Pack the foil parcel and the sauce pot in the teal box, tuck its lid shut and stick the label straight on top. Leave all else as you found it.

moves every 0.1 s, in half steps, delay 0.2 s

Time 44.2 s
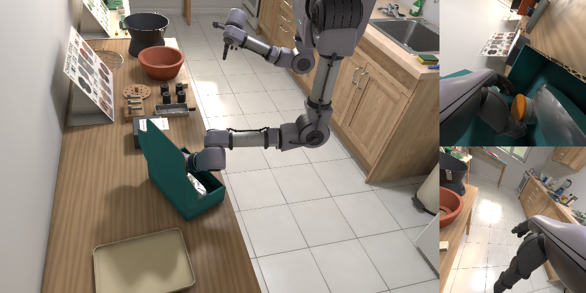C542 R529678608487599503524500597096t515488623i526605624m505606625r484606622l460602603e603660564 L478722456450586487561524425071t515496624i524410626m505411626r489460566l473462559e592661452

L528436522
L524454521
L514474511
hold
L500498500
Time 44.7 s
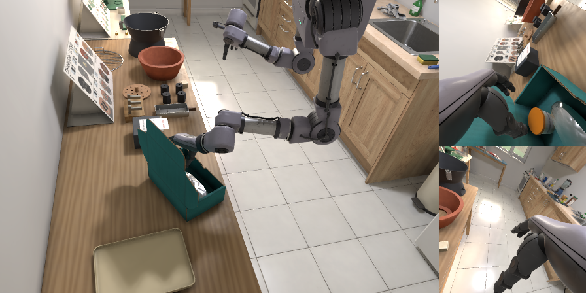C542 R529678609487599503524500597096t515488623i526605624m505606625r484606622l460602603e603660564 L484707460450586487561524425071t515496624i524410626m505411626r489460566l473462559e600660456

hold
hold
Rr500499500
Rr502480500l502492504
Rr504448487l508464505
Rr505439457l512440485
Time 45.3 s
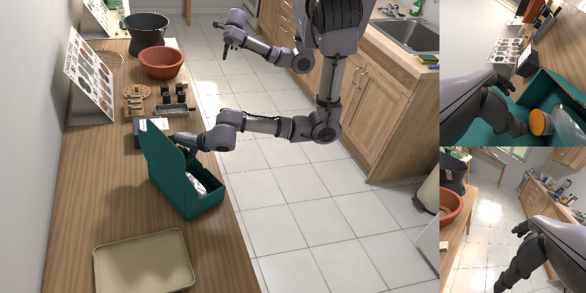C542 R529678608487599503524500597096t515488623i526605624m505606625r484600622l461600604e603660564 L484707460450586487561524425071t515496624i524410626m505411626r489460566l473462559e600660456

Rr503460448l510448457
Rr500487464l504475455
Rr500499485l500496475
Rr500500494l500501491
R497500500t500501501i500499501m500498500l500501496 L499498501t500499500m500502500
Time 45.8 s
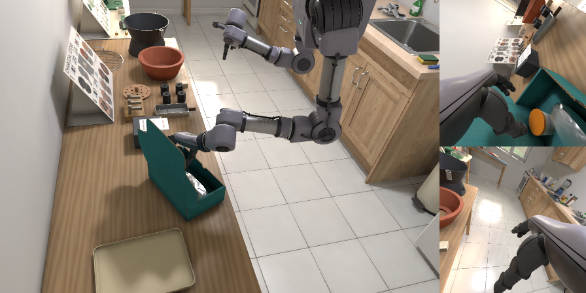C542 R529678608487599503524500597096t515488623i526605624m505606625r489540570l473537565e603660564 L484707460450586487561524425071t515496624i524410626m505411626r489460566l473462559e600660456

R482500493497492503500t500505501i500495501m500495500 L497486509507498499500t500495500i500504500m500505500
R462498488494484506500t500508501i499492501m500492500 L496468516517496494500t500492500i499507500m500508500
R439498482490476510500t500510501i499492500m500490500 L493450521527494493500t500489500i499510500m500510500
R423496478489470511500t500510500i500495498m500489500 L490438527532494490500t500489500i499510500m500511500
R418496475489466514500t500510500i500497498m500489500 L490432533537492488500t500490500i499511500m500511500
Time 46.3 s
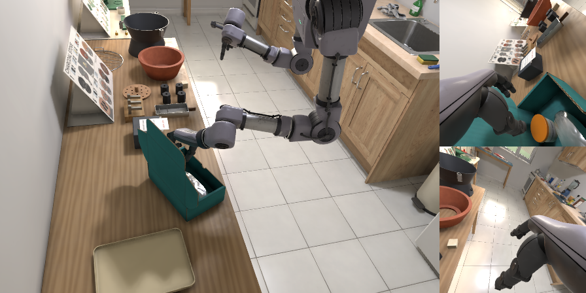C542 R522678606483599498514505599085t515496624i525595627m505598625r489540566l473538560e599660563 L483701463453588495564530429056t515489624i524417626m505419626r489460566l473462559e600660456

R416496474487464516500t500510500i500496499m500489500 L490430533537492488500t500492500i499505500m500506500
R418498475486466514500t500511500i499493500m500490500 L492434531537492488500t500497500i499505500m500504500
R416498476487466513500t500511500i499490500m500490500 L490434530535492490500t500497500
R415496475489466514500t500511500i499489500m500489500 L489432531537492488500t500497499i500505499m500503499
R416496476487466516500t500510500i499489500m500490500 L490434533537492488500t500499500i500501500m500500499
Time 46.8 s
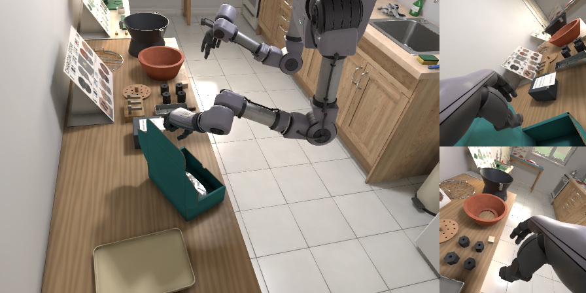C542 R502678600476595482486515598059t515511624i524587625m505582625r489540566l473538560e591661564 L482685472461590518572542444035t515478625i523428626m505429626r489460566l473462559e596661455

R415498475486464514500t500507500i499490500m500495500 L490434533537490488500
R415498475486466514500t500502500i500495500m500497500 L492434531537490488500i500499500m500499500
R415496475486466514500t500498500i500499500m500499500 L493434533537492488500
R418498475489466514500t500507499i500497500m500495499r500500499l500500499 L492436531535492490500
R429498481490472513500t500501500i500498500m500499500r500500501l500499500 L493448527530494490500
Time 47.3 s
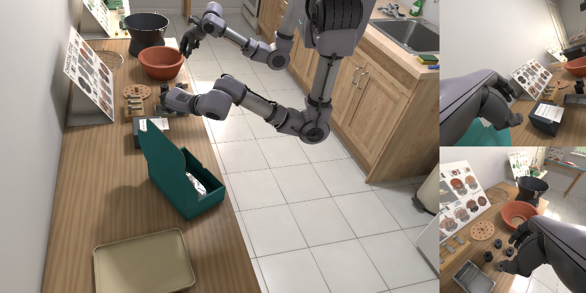C542 R480677592473589464455522587035t515522624i523573625m505571625r489540566l473538560e579661571 L480668481468584544580549466032t515477624i523430625m505430625r489460566l473462559e592661456

R448498485492480509500t500503500i500497500m500498500r500500501l500499500 L494460520521496493500
R470498490494488506500t500498500i500499500m500502500l500500501 L497478511513498496500
Rt500499500
L501500499
hold
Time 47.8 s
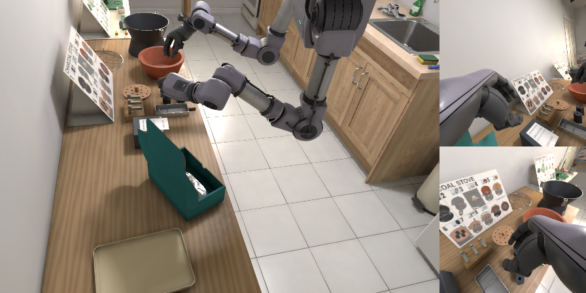C542 R466676588474584453437523574031t515524624i523570625m505570625r489540566l473537560e569660578 L478657487471576559585549479033t515477625i523430625m505430625r489460566l473462559e587662460

hold
hold
R500496500 L500496500
R500482500e501482501 L500482500e503482503
R499464501e501464501 L500466500e503464503
R499452501e499452501 L500452500e501452501
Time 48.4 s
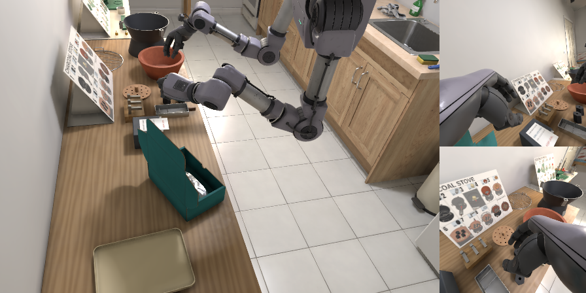C542 R466676588474584452437523575032t515523624i523570625m505571625r489540566l473537560e569659578 L478656487471576559585549479033t515477625i523430625m505430625r489460566l473462559e587661460

R500452500e499454501 L500452500e500456503
R500456500e500456500 L500456500e501456501
R500472500e503464500 L500472500e503464500
L500488500
L500498500
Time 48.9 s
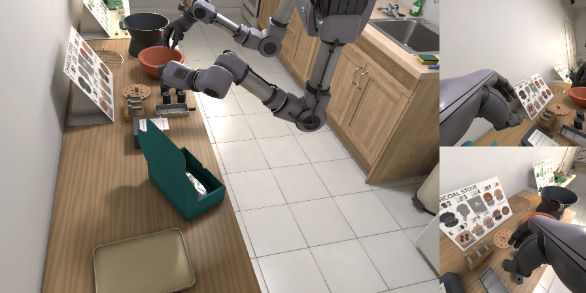C542 R466664588474584452437523575032t515523624i523570625m505571625r489540566l473537560e570647578 L478645487471576559585549479033t515477625i523430625m505430625r489460566l473462559e588649460

hold
hold
R500498500
B500500502
B500499508
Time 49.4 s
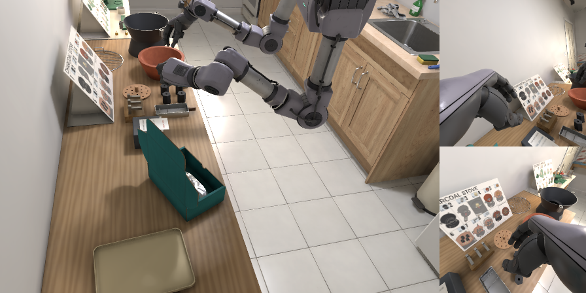C542 R466663588474584452437523575032t515523624i523570625m505571625r489540566l473537560e570647578 L478644487471576559585549479033t515477625i523430625m505430625r489460566l473462559e588649460

B501497520
B501495533
B501493546
B501492555
B501491563
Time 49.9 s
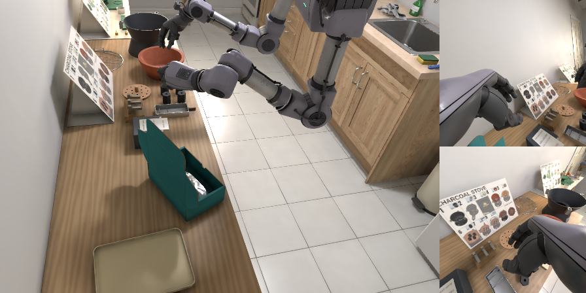C542 R460663578478584450431523569032t515523624i523570625m505571625r489540566l473537560e564647577 L481644478466576556586549486033t515477625i523430625m505430625r489460566l473462559e592649461

B501490570
B502489575
B502488579
B502488580
B502488580
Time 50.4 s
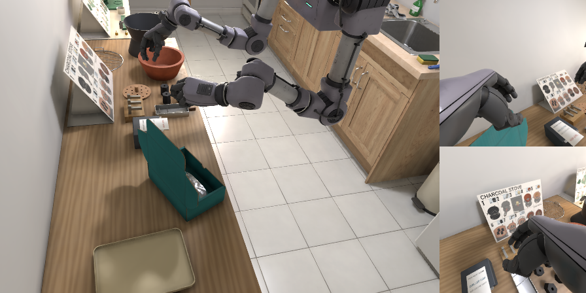C542 R449663550490584447417523551032t515523624i523570625m505571625r489540566l473537560e552647573 L492644458454576547587549506033t515477625i523430625m505430625r489460566l473462559e603649465

B502489576
B502490569
B501492560
B501493551
B501494541
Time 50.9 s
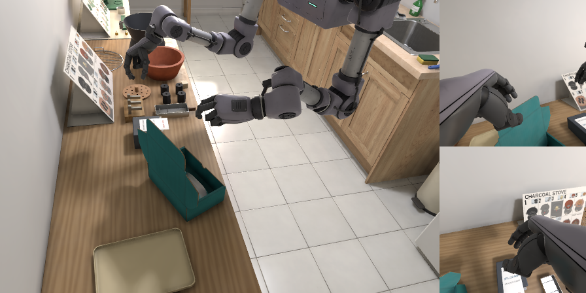C542 R444663515505584446407523527032t515523624i523570625m505571625r489540566l473537560e537647565 L510644438443576533582549529033t515477625i523430625m505430625r489460566l473462559e615649475

B500496528
B500498515
hold
hold
hold
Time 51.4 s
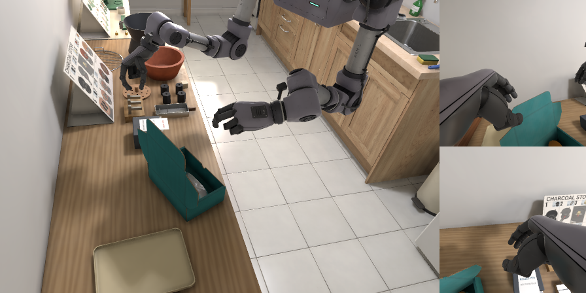C542 R445663500511584447404523517032t515523624i523570625m505571625r489540566l473537560e531647559 L520644431440576526578549538033t515477625i523430625m505430625r489460566l473462559e620649481

hold
hold
R489482486496494501500 L489498489504500499500
R477464469493486504500 L476496479508500497500
R464444448489476506500 L459492465513498496500
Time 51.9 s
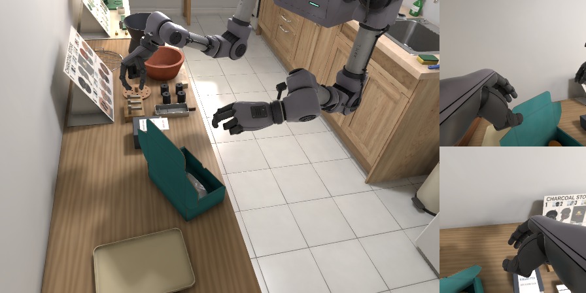C542 R444662500511584446404523515032t515523624i523570625m505571625r489540566l473537560e529647559 L519644431441576527579548539033t515477625i523430625m505430625r489460566l473462559e619649480

R466438438486470506500 L453494459517498491500
R471438432484466507500 L450498459520498491500
R483450432482464507500 L453502462520498491500
R495464439482464507500 L459508471520498491500
R505476441482466507500 L460512475520496491500
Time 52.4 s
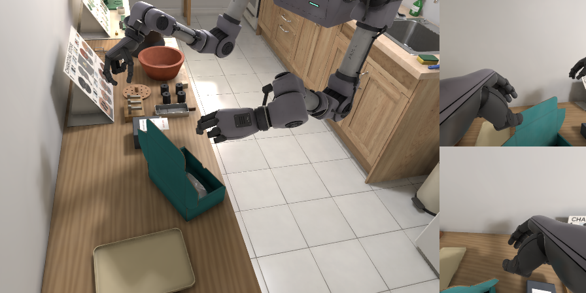C542 R437648484522578441402517487032t515523624i523570625m505571625r489540566l473537560e516642553 L507643421445574538581536546033t515477625i523430625m505430625r489460566l473462559e606647467

R518488442482466507500 L463516480518496493500
R532502445482466507500 L466522486518498493500
R545516449482466507500 L470528493520498491500
R556528452482466507500 L475530497520498491500
R569542456482464507500 L477536503520498491500
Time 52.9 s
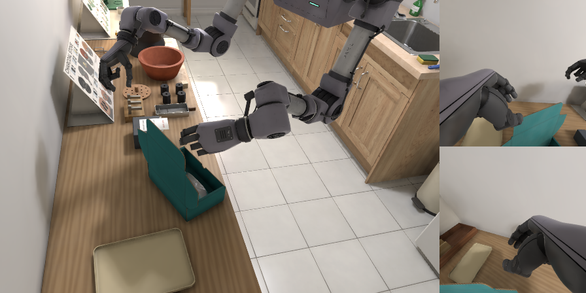C542 R443645469536570438411506455032t515523624i523570625m505571625r489540566l473537560e514640549 L498648417450570550582521553033t515477625i523430625m505430625r489460566l473462559e597644461

R576550460484466507500 L480538506518498493500
R568546468486474506500 L486532509514496494500
R556540477490480504500 L492526509510498496500
R530524490 L496514507506500497500
R511508497497496500500
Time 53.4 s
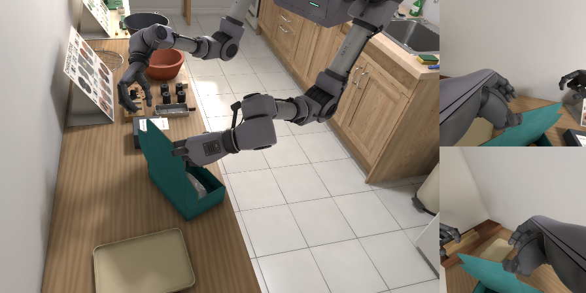C542 R459655460547565440425494435032t515523624i523570625m505571625r489540566l473537560e521643548 L493656419453565559582509557033t515477625i523430625m505430625r489460566l473462559e593643461

R500500500 L500500500
hold
hold
hold
R503510497t500503500i500496500m500497500 L499510501t500496500i500503500m500503500
R506520494t500504500i500495500m500496500 L497522503500498500500t500494500i500505500m500504500
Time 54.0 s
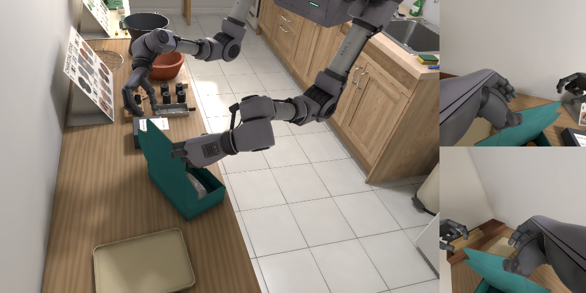C542 R462657459549564441427493432032t515523624i523570625m505571625r489540566l473537560e523643548 L493657420453565560582507556033t515477625i523430625m505430625r489460566l473462559e592643461

R508532491t500504500i499495500m500496500 L494532506m500504500
R507538490t500504500i499495500m500496500 L493538507t500495500i500505500m500504500
R507536490t500503500i499495500m500496500 L493536507t500495500i500505500m500504500
R506526491t500503500i499494500m500496500 L494526506i500505500m500504500
R499516493t500503500i499494500m500496500 L492514500t500495500i500505500m500505500
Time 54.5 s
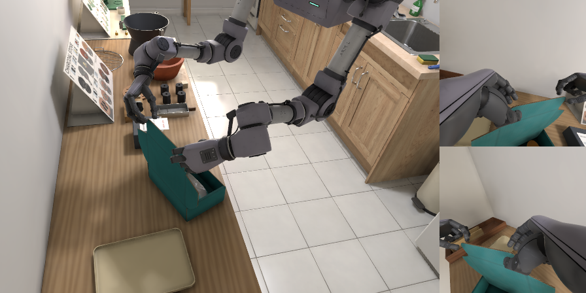C542 R463664457549564441427493432020t515529624i522562626m505564625r489540566l473537560e525644547 L492665421453565560582507557018t515470625i522437625m505436625r489460566l473462559e592643463

R491504492t500504500i499494499m500496500 L490504493t500495500i500505500m500504500
R484500487t500504500i499494499m500496500 L486498489t500495500i500505500m500505500
R482500485t500504500i500495500m500496500 L483500486t500495500i499506500m500505500
R480502486t500504500i500496500m500496500 L480502483t500495500i499506500m500505500
R479502485t500504500i500499500m500496500 L480502483t500499500m500505500
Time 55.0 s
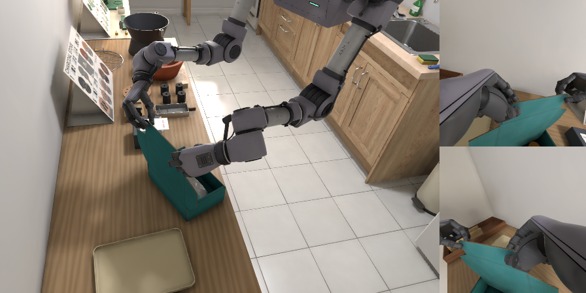C542 R461667454549564441427493432007t515534624i521554625m505558625r489540566l473537560e523642544 L489667419453565560582507557004t515463625i521444626m505443625r489460566l473462559e589642461

R482504485t500504500i500501499m500495500 L480504483t500500499i500502499m500505500
R482504485t500499500i500501500m500495500 L482504485t502482493i499509496m500505496r500500499l500500499
R484504487t500506498i500496499m500498499r500500499l500500499 L484504487t504467485i499516493m500511493r500500497l500500497
R487502490t502521491i499486495m500493495r500500497l500500498 L489502489499500501500t506458476i498522489m500515489
R494502497499502504500t504535482i498480491m500487491l500500497 L494502494496500504500t505460477i498523488r500500497l500500498
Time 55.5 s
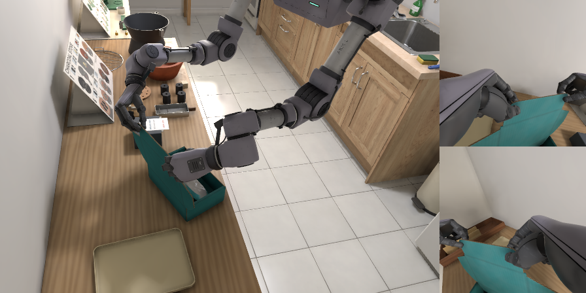C542 R456667450549564441427493432001t516537624i521554626m505552625r489540566l473537560e518639541 L484667415453565560582507557000t515460624i521447626m505449624r489460565l473462558e585639457

R500502500493500510500t505537479i498478489m500485491r500500497 L499502499493500510500t505462478i498524488r500500497l500500498
R504502504489500514500i498477488r500500497l500500497 L506502503489500514500l500500498
R504504504485500518500r500500497 L507504504485500518500m500515491r500500497l500500498
R506506506485500521500r500500497l500500498 L509506506483500520500
R507506507485500521500r500500497l500500498 L509506506483500520500i498525487r500499497l500499498
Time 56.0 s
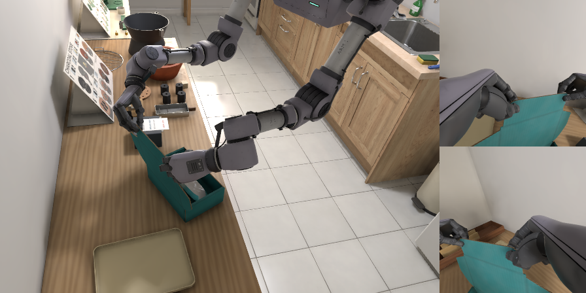C542 R456668450544564437427484433000t516540623i521553626m505550623r489540562l473538556e519640542 L483668415448564556581517556000t515459624i521446626m505449623r489460561l473462555e586640457

R509506508483500520500 L510506507483500520500
R511508508483500520500t504535480i498476487r500501498l500501498 L511508508483500520500
R514508511483500520500 L514508511483500520500t504463479i498527486m500514491r500499498l500499498
R517510514485500521500 L517510514483500520500
R520512517485500521500t503533481i498474487r500501499l500501498 L521512518482500521500
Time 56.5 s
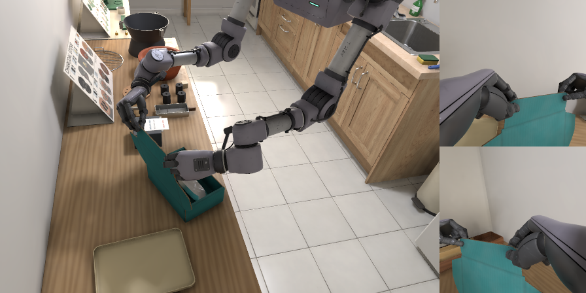C542 R457668451532561428432461437000t517541623i521555626m505550623r488541558l473538553e523643547 L484668416436561547576539553000t516458624i521445626m505449624r488459557l473461553e592643460

R523514520483498523500 L524514521482500521500
R530518524482498521500 L530518524482500521500t503465480r500499500l500499500
R533522527485500518500t502532482i498473486r500501499l500501500 L533522527483502520500
R533530527489500514500 L533530527487502516500
R530534524492498511500 L528534525490500510500
